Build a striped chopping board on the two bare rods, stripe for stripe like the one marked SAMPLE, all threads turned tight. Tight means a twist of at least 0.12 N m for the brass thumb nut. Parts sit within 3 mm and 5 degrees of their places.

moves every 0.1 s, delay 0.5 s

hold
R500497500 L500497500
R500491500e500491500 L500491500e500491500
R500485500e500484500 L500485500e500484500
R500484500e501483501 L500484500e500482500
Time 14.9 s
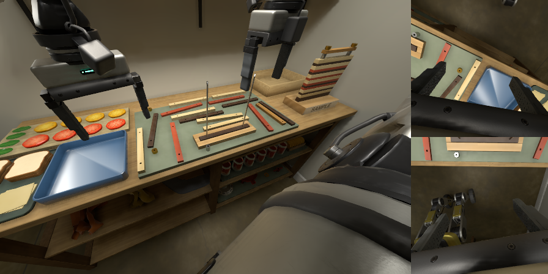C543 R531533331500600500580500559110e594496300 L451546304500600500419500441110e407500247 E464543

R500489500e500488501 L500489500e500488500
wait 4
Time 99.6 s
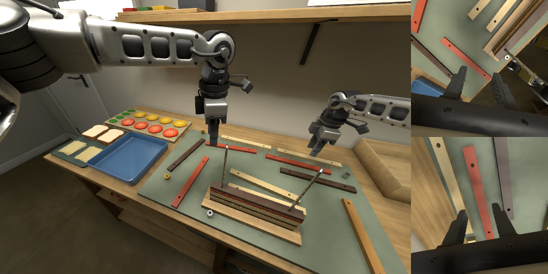C538 R606598350500600500462500408043e607529279 L499562326500600500508500400043e436504296 E500538

L449504513500493500500e470505487
L449505514500492501500
L449504514500492501500
L450505514500493500500
L450505515500493500500
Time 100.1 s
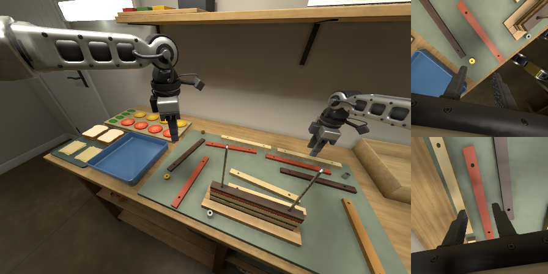C538 R606598350500600500462500408043e607529279 L471564332501600500521500402043e414505291 E500538

L450505515500493501500
L450505515500493501500
L450506516500494500500e491505494
L450506516500494500500
L452504515500495500500
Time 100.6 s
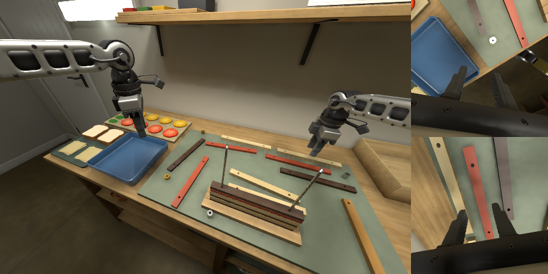C538 R606598350500600500462500408043e607529279 L443567340501600500535500406043e399509284 E500538

L456505514500496501500
L467504511
L479502507501499500500
L490501503501499500500
L497500501
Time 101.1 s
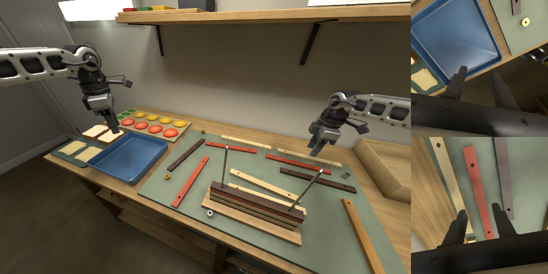C538 R606598350500600500462500408043e607529279 L415569348501600500546499411043e393513280 E500538

hold
hold
L500500500
R500501499500500500495
R499509499
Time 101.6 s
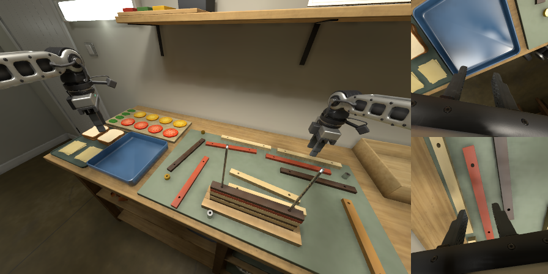C538 R606598350500600500462500408043e607529279 L402571352500600500549500413043e392516281 E500538

R499518499
R499528500
R499534501
R499534501
R500530500
R500522500
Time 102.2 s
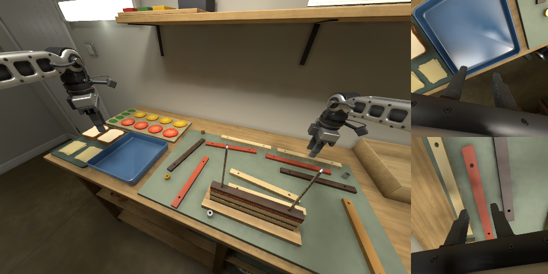C538 R605601350500600500462500408038e607530279 L402571352500600500549500413043e392516281 E500538

R500514500
R499507500
R500502500
hold
R500499500500500500462
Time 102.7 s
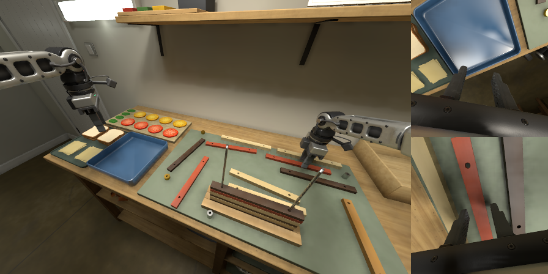C538 R605618350500600500462500408038e604539282 L402571352500600500549500413043e392516281 E500538

hold
R500500500
hold
hold
hold
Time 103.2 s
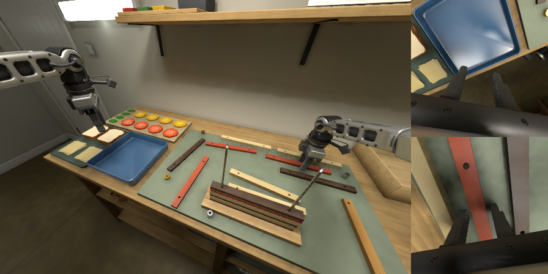C538 R605620350500600500462500407026e604540282 L402571352500600500549500413043e392516281 E500538

R500491500e501491500
R500482500
R498476499
R493475496
R483473490
R473471484
R467469480
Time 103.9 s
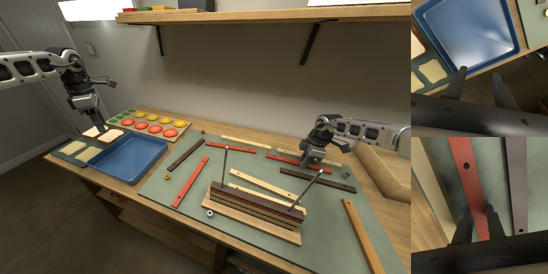C538 R605618350500600500462500407023e604539282 L402571352500600500549500413043e392516280 E500538

R464468479
R463468478
R463467478
R464465479
R465464479499499500500
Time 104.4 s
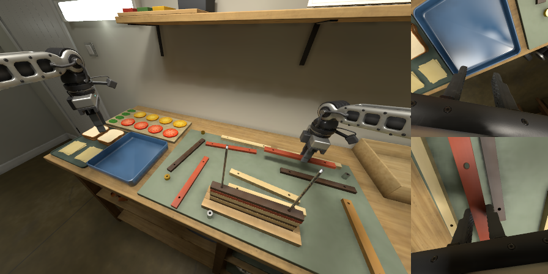C538 R596603345500600500462500407023e609530277 L402571352500600500549500413043e392516281 E500538

R466464479e498482497
R466463479
R467463480
R467464479
R466465479
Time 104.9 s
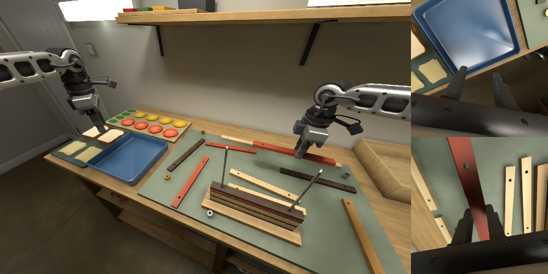C538 R576585333500600501462501407023e613522271 L402571352500600500549500413043e392516281 E500538

R465465478
R463468477
R461472476e484478506
R459478474e480477507
R457483473
